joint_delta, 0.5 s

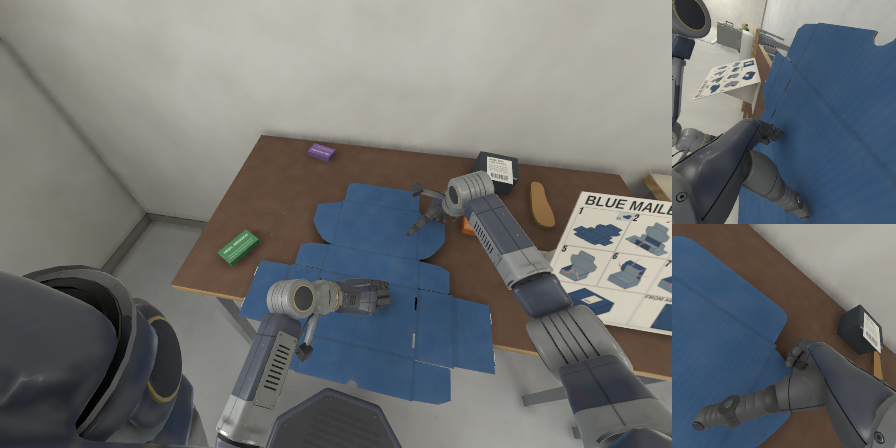R joints 12 54 -54 53 29 -69 29, 638 -103 817, -19 -1 -98, 98 3 -19, 91, tips 86 -23 93, 23 80 105, 4 85 111, -13 78 106, -32 69 91. L joints 37 -22 -39 113 27 -64 -104, 384 47 799, 55 3 -84, -12 99 -4, 96, tips 15 13 123, 21 -105 125, 4 -106 125, -13 -107 122, -28 -105 102. Torso joints 582. Base. Camera 106 22 1437, 59 18 -79, 30 -96 0

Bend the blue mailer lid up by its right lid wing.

R652407459819421461492499t500500500i500500500m500499500r500500500 L497499510479511522478500t501499501i500498500m500500500r500500500l500500500 B500500500
